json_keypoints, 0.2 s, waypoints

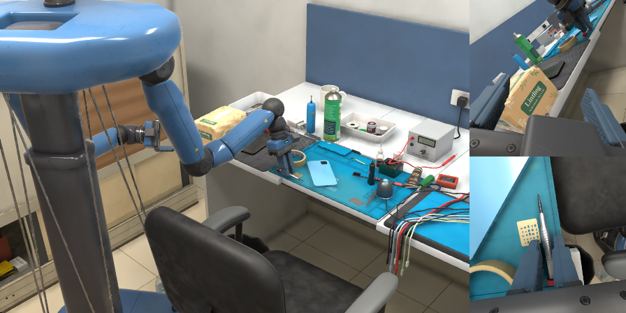R 353 -553 772, -16 -24 -96, -84 55 0, 17. L 468 -134 830, 7 -100 2, -64 -6 -77, 94. Base. Camera -1325 -737 1774, 85 19 -49, 19 -98 -4
{"right": {"points": [371.6, -524.0, 887.1, 368.4, -562.9, 772.1, 337.2, -542.5, 772.1]}, "left": {"points": [459.2, -14.2, 828.0, 431.4, -137.2, 786.4, 504.1, -130.5, 873.7]}, "base": [0.0, 0.0, 0.000]}

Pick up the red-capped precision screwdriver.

{"right": {"points": [371.6, -523.9, 887.0, 365.5, -561.0, 772.0, 340.2, -544.4, 772.0]}, "base": [-0.1, -0.1, 0.000]}
